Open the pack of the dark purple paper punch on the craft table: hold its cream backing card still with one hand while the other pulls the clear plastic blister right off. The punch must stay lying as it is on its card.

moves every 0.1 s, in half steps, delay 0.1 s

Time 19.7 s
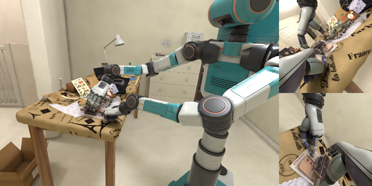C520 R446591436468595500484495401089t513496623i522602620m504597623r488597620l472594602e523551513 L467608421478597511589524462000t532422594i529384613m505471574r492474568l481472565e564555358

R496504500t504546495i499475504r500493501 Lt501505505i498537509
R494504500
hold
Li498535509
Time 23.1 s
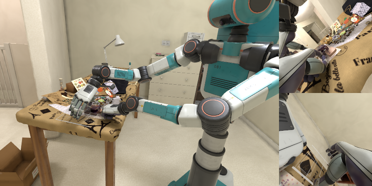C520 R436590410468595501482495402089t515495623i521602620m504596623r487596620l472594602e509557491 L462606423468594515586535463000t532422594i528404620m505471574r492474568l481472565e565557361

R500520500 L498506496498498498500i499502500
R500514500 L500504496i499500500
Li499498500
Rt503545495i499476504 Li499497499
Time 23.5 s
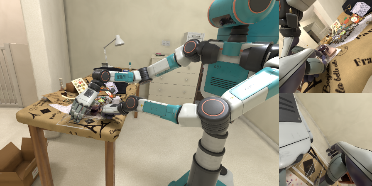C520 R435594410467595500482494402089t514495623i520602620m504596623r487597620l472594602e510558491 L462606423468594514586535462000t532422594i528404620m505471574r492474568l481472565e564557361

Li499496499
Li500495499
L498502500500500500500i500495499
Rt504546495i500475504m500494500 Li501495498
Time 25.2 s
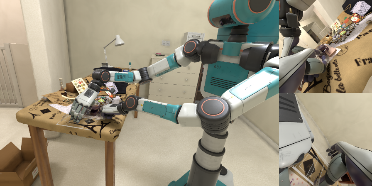C520 R435594410467595500483494402091t514495622i520603619m504597623r487597620l472594602e510558491 L462605423468594514586535462000t532422594i529390616m505471574r492474568l481472565e564557361

Ri500500499m500501500r500501500 L504484498502500504500e503500486
Rt501501500i500501499m500502500r500501500l500502499 L506478498502500506500e505498482
R500502500t501499499i500503498m500503500r500503500l500503499 L514476493e511504477
R500502498t501495498i500506497m500507500r500506500l500505497 L522478491e517508473
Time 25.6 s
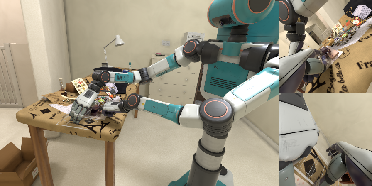C520 R435595410468595501482495402093t513492622i520604618m504599623r487599620l472595602e510558490 L463601423464592515585539463000t532422594i529390616m505471574r492474568l481472565e565557358

Rt501493497i501506497m500509498r500509498l500506497 L529480488500500502500e518508467
Rt501495499i501503499m500508498r500508498l500506497 L535482484e518500457
R502490500 L541484482e517492451
R502478500i501498501l500504498 L545486482e521496453
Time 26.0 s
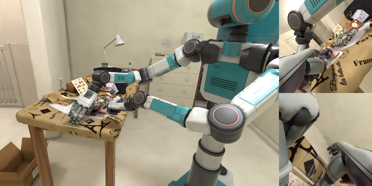C520 R435595410468595501482495402093t515486620i521610615m504608621r487609618l472602598e510558490 L471597419463592515584540463000t532422594i529390616m505471574r492474568l481472565e570558348

R500462500i500498502l500503498 L547486479
R500446502i500498501 L549488479
R503430512494500500500 L545488482
R503420526488500499500 L543488484
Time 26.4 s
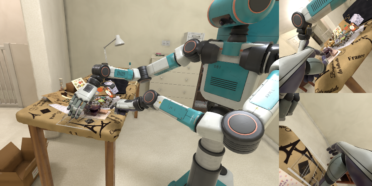C520 R435586410467595500483494402093t515486620i521608617m504609621r487610618l472605596e509556491 L480594415463592515584540463000t532422594i529390616m505471574r492474568l481472565e575559340

R506424544482498497500 L539490486
R509434558480498497500e521478555 L533492486
R511446559482500497500 L525492489
R509456552484500497500 L520494491
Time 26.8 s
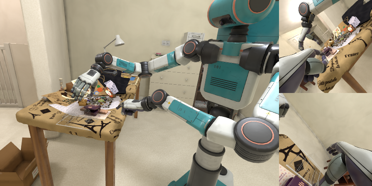C520 R437570420469594487483481403093t515486620i521607617m504609621r487610618l472605596e511550501 L488592412463592515584540463000t532422594i529390616m505471574r492474568l481472565e581561334

R504470538490498499500 L514496493
R503484524494498500500 L508498498
R503492512
hold
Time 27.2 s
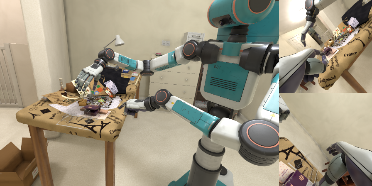C520 R438564427469593480484474405093t515486620i521607617m504609621r487610618l472605596e515548508 L491591411463592515584540463000t532422594i529390616m505471574r492474568l481472565e583561332

L500498498
hold
R500500500
hold
hold
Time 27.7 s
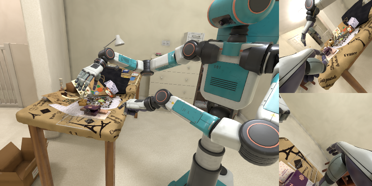C520 R438564427470593480484474405093t515486620i521607617m504609621r487610618l472605596e515548508 L490591410464592515584539463000t532422594i529390616m505471574r492474568l481472565e583561332

R504498500
hold
hold
hold
hold
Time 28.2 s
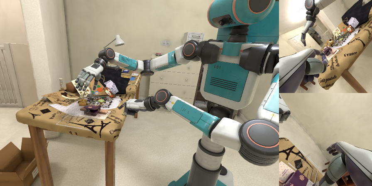C520 R439564427470593480484474405093t515486620i521607617m504609621r487610618l472605596e515548508 L490591410464592515584539463000t532422594i529390616m505471574r492474568l481472565e583561332

hold
hold
hold
hold
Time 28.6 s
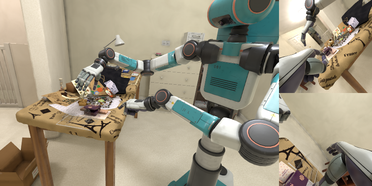C520 R439564427470593480484474405093t515486620i521607617m504609621r487610618l472605596e515548508 L490591410464592515584539463000t532422594i529390616m505471574r492474568l481472565e583561332

hold
hold
hold
hold
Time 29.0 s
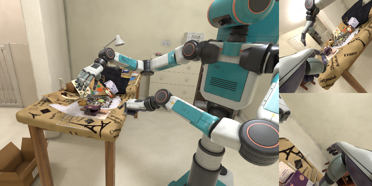C520 R439564427470593480484474405093t515486620i521607617m504609621r487610618l472605596e515548508 L490591410464592515584539463000t532422594i529390616m505471574r492474568l481472565e583561332

done
